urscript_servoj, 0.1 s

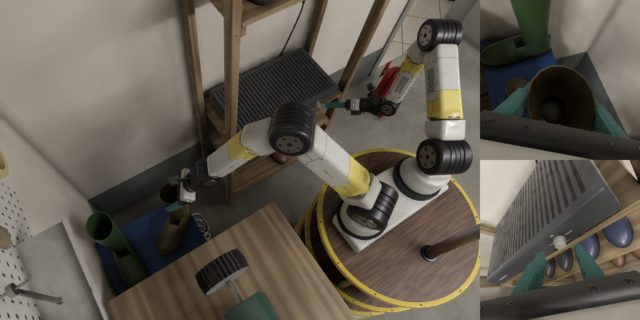R joints 25 54 -5 131 -51 -58 34, 569 -187 71, 71 42 -56, 0 -80 -60, 50. L joints 28 38 -24 106 24 -2 -8, 516 646 167, 29 49 -82, 86 -51 0, 84. Camera 10 711 1397, 36 -26 -89, -54 -84 3
servoj([0.4370, 0.9468, -0.0814, 2.2950, -0.8944, -1.0149, 0.5892]) # right
rq_move(140) # right
servoj([0.4800, 0.6632, -0.4153, 1.8512, 0.4163, -0.0430, -0.1374]) # left
rq_move(61) # left

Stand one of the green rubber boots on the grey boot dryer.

servoj([0.4220, 0.6338, -0.4796, 1.8546, 0.4236, -0.0042, -0.1355]) # left
rq_move(84) # left
